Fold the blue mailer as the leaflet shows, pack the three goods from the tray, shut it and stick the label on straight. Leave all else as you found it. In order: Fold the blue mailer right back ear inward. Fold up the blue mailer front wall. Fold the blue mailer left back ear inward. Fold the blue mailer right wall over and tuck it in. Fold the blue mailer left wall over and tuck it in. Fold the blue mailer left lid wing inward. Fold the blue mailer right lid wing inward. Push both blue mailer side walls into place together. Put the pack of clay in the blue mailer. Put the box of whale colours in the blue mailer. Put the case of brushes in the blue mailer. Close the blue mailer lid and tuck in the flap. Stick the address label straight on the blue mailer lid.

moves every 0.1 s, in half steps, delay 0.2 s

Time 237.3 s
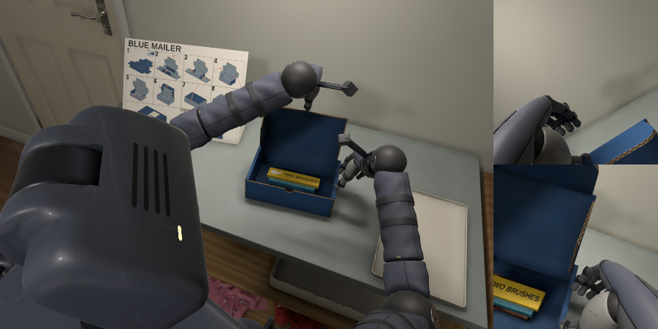C544 R569680422464592511539504592044t515517625i521577625m504576625r487577622l472578609e576662319 L544634446511594534474535410040t515480624i521426625m504425625r488425621l473423609e458628393

L493542475485502505500
Rt500499500 L494544479486502504500t500502500
L494546482486500504500t500503500
L494548482488500505500
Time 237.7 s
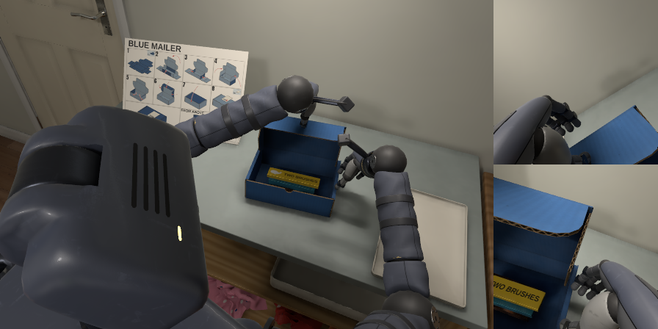C544 R569680422464592511539504592044t515517625i521577625m504576625r487577622l472578609e576662319 L542642438508596525472526408039t515479624i521426625m504425625r488425621l473423609e456633393

L496544483t500503500
Rt499500500i500499500 L495540485500500500500
L494540482510498498500e479528500
L493540478518498494500
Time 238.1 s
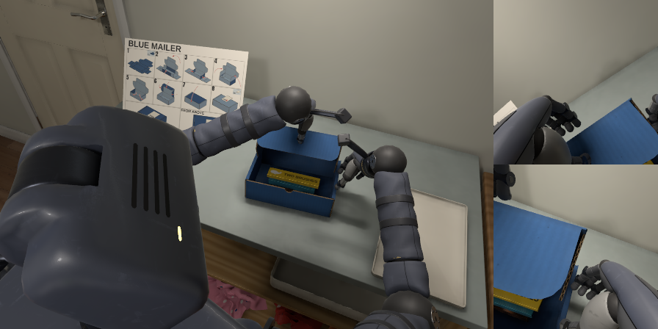C544 R569680422464592511539504592044t515517624i521577625m504576625r487577622l472578609e576662319 L540650433506598519472520406042t514482624i521426625m504425625r488425621l473423609e455639392

L491540474525500493500
Ri500498500 L491544474532500491500t501498501
L493544475536500489500
L491544477536500489500t502496501
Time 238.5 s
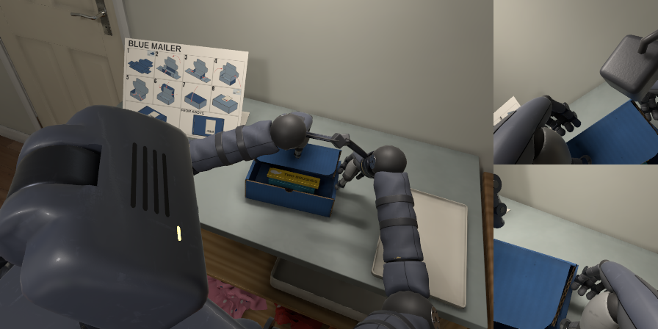C544 R569680422464592511539504592044t515518624i521577625m504576625r487577622l472578609e576662319 L539657427510594533473534410044t514484624i521426625m504425625r488425621l473423609e449647391

L493544481535500490500
L495544485533500489500t502495500
Ri499497500 L498542487532500491500
Rt500499500 L498538490529500491500t502495499e489522491
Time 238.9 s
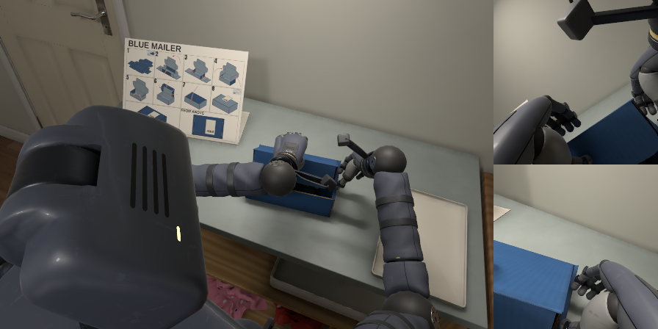C544 R569680422464592511539504592044t515518624i521577625m504576625r487577622l472578609e576662319 L537664422517582555477558422043t515483625i521426625m504425625r488425621l473423609e443656389

L497536492526500491500
L497532495524500494500
L500522500514500496500
Ri500498500 L502508504
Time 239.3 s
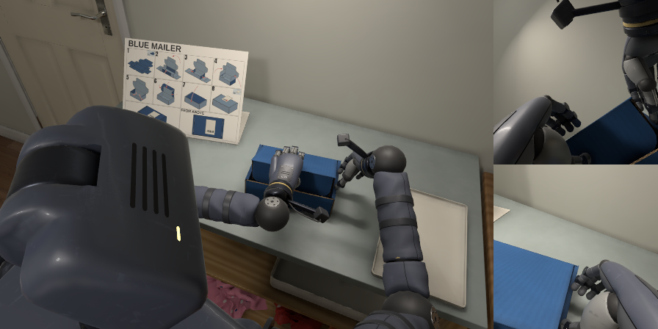C544 R569680422464592512539504592044t514517624i521576625m504576625r487577622l472578609e576663319 L536671419522568570481573435039t515479624i521426625m504425625r488425621l473423609e441660387

Rt501500500 Lt502500500
hold
L503504505t502505501i500496500m500496500r500496500l500496500
L502506494492500503500t502513501i500489500m500489500r500489500l500490500
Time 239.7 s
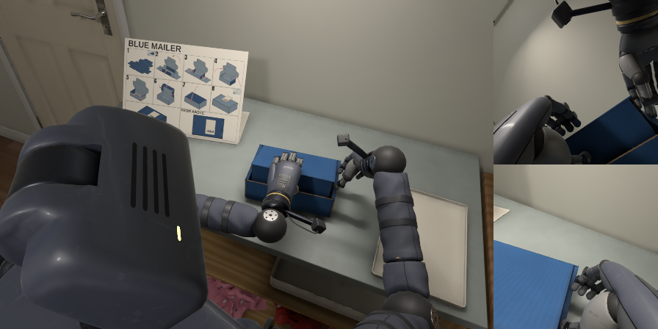C544 R569680422464592512539504592044t514517624i521576625m504576625r487577622l472578609e576663319 L536672418523565573482576438039t515479624i521426625m504425625r488425621l473423609e441661386

Ri500498500 L502508483482500506500t502515501
L499508483474500509500t501512500l500494500
Rt501501501 L498506487468500509500t499503500
Ri500498500 L498506490465500510500e507490504
